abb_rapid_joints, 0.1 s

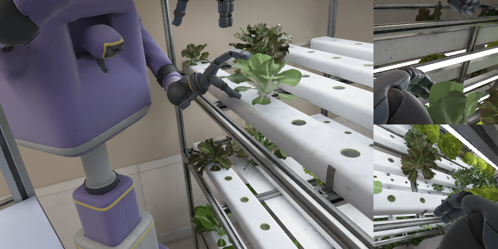R joints 93 22 -62 81 -124 100 -131, 569 -136 1514, -5 -4 -100, 100 -3 -5, 83, tips 17 -11 104, 26 92 107, 7 92 107. L joints 31 8 -55 87 -85 -61 95, 575 55 1354, 97 12 -20, -20 -4 -98, 83, tips 18 17 101, 26 -91 107, 7 -91 107. Torso joints 680. Camera 836 -659 1565, -48 78 -41, 87 48 -11
T_ROB_R: MoveAbsJ [92.6,21.6,-62.3,80.9,-123.7,100.4,-130.7], vmax, fine, tool0;
T_ROB_R: g_MoveTo 82.6;
T_ROB_R: Set_thumb [16.7,-10.8,104.2];
T_ROB_R: Set_index [26.3,91.7,106.6];
T_ROB_R: Set_middle [7.2,91.7,106.6];
T_ROB_L: MoveAbsJ [31.5,7.7,-54.8,86.5,-84.7,-60.6,95.2], vmax, fine, tool0;
T_ROB_L: g_MoveTo 82.6;
T_ROB_L: Set_thumb [18.2,16.6,100.9];
T_ROB_L: Set_index [26.3,-90.7,106.6];
T_ROB_L: Set_middle [7.2,-90.7,106.6];
Set_torso [680.0];

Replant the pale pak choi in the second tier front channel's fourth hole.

T_ROB_R: MoveAbsJ [92.6,21.6,-62.3,81.1,-123.7,100.5,-130.6], vmax, fine, tool0;
T_ROB_L: MoveAbsJ [31.1,8.5,-53.5,94.9,-80.2,-58.2,87.1], vmax, fine, tool0;
T_ROB_L: g_MoveTo 77.3;
T_ROB_L: Set_thumb [17.2,12.2,102.2];
T_ROB_L: Set_index [26.3,-84.5,108.0];
T_ROB_L: Set_middle [7.2,-87.5,107.0];
